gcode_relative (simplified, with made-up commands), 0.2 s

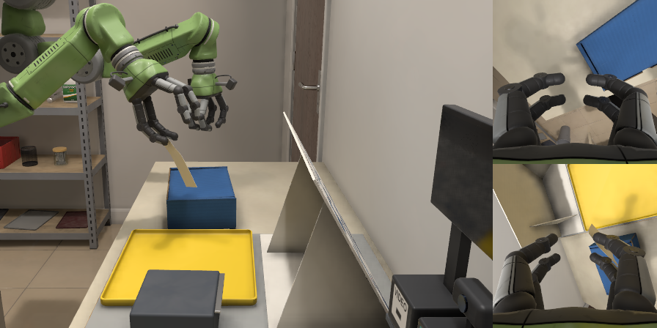R 484 -175 246, 62 -26 -74, -69 29 -67, 53, tips 19 -33 146, 18 35 147, -18 33 147, -18 -33 147. L 528 150 166, 6 -1 -100, -50 -87 -3, 27, tips 18 22 130, 18 -21 130, -18 -21 130, -18 21 130. Base. Camera 582 -1134 456, 4 96 -29, 100 -3 1

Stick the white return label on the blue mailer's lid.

T1 G91 G1 X12.8 Y25.7 Z2.4 A0.0 B0.0 C0.4 S52.4
T2 G91 G1 X10.7 Y-1.8 Z-4.0 A0.0 B-1.1 C2.0 S11.4
T2 M100 (thumb) 0.0 -3.7 -1.5
T2 M100 (index) 0.0 5.1 -1.9
T2 M100 (middle) 0.0 4.7 -1.9
T2 M100 (ring) 0.0 -4.7 -1.9
